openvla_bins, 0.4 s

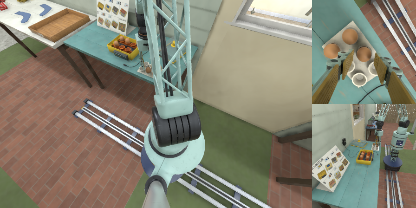R -64 -304 923, 0 49 87, -96 24 -14, 56. Base. Camera 736, 0 -49 -87

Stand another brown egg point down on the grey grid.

129 138 147 128 128 128 81 128 128 128
